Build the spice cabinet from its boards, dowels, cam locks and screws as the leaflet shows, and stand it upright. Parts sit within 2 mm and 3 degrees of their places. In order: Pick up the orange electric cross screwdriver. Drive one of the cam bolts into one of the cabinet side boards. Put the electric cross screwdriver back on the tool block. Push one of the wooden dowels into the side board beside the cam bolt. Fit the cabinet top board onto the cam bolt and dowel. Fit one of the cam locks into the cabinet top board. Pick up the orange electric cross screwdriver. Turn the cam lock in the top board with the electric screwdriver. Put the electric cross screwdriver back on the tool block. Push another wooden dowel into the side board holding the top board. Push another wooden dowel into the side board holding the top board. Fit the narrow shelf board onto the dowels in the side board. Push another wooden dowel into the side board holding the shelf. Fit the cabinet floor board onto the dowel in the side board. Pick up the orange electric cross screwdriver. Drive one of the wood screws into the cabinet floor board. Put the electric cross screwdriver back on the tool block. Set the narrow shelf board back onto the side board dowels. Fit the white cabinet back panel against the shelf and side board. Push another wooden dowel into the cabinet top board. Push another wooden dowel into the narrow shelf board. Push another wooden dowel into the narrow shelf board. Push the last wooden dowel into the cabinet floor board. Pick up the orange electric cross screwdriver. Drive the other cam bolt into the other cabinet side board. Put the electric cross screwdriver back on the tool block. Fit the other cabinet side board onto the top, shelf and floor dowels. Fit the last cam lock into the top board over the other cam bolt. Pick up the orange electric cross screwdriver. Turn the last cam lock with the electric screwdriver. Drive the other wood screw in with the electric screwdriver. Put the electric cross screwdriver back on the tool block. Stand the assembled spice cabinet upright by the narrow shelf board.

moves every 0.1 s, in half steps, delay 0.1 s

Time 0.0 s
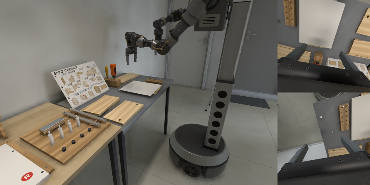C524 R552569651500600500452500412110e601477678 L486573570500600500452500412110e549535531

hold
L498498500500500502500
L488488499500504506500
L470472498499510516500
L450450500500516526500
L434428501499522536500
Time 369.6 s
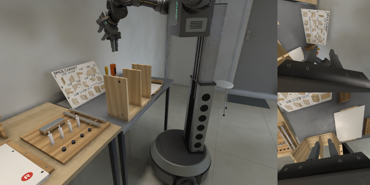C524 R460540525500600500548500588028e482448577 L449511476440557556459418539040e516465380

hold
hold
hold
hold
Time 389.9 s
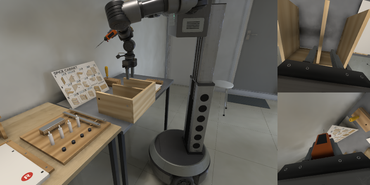C524 R437517611424558469553582522042e539468671 L485582496497600501553500585045e478488441

B516499434
B518499427
R502498500 B519499423
R502498500 B519499419
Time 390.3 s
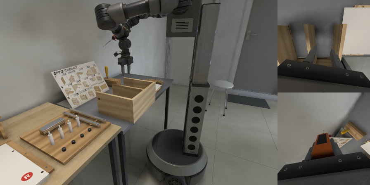C524 R451517640420558484556582512042e563468679 L477582518498600502568500573045e459488465

B519498419
L502498502 B519498420
R504496500 B519499423
B518499429
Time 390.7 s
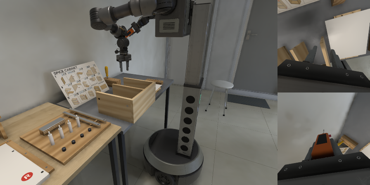C524 R476517672418558504558582498042e594468682 L472582547498600502584500554045e442488500

B516499434
L500500496 B514499442
R500496496 B512499452
B509499462
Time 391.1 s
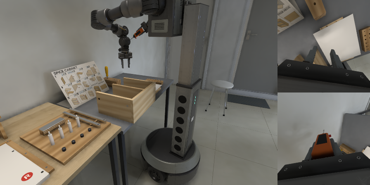C524 R501517692421558519556582487042e619468679 L473582570499600502593500537045e435488530

R498496496 B506500472
B504500485
R496496494 L498498494 B500500493
B492500491
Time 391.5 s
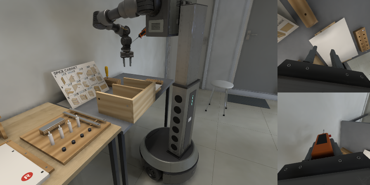C524 R514517699422557526555582482042e630468677 L475582581499600502596501529045e433488544

B482500481
R510494495 L506498498 B472500468
B463501456
R516492495 B454502445
